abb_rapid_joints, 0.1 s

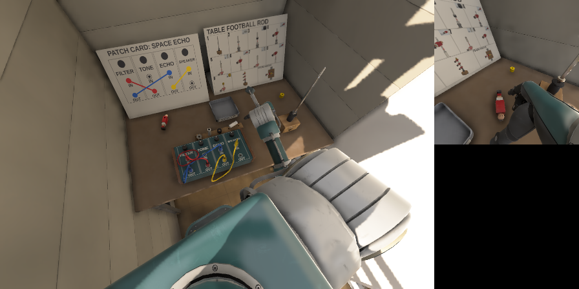R joints -12 18 19 114 -10 -74 88, 432 -436 790, 48 2 -87, 5 -100 0, 69, tips 15 -11 123, 15 103 125, 7 44 74, -10 40 66, -21 39 59. Torso joints 696. Head -30 63. Camera 106 -35 1397, 39 -22 -89, -50 -87 0
MoveAbsJ [-12.0,18.4,18.8,114.3,-10.1,-74.0,87.9], vmax, fine, tool0;
g_MoveTo 69.1;
Set_thumb [15.1,-11.0,123.3];
Set_index [15.5,102.7,124.7];
Set_middle [6.6,43.6,74.1];
Set_ring [-10.1,39.9,66.2];
Set_little [-21.0,39.1,59.1];
Set_torso [695.8];
Set_head [-29.9,62.9];

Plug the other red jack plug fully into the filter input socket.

MoveAbsJ [-16.1,23.4,22.1,113.3,1.3,-64.4,82.0], vmax, fine, tool0;
g_MoveTo 69.9;
Set_thumb [15.4,-12.1,122.9];
Set_index [15.7,105.4,123.6];
Set_middle [6.6,43.6,74.2];
Set_little [-20.7,39.1,59.3];
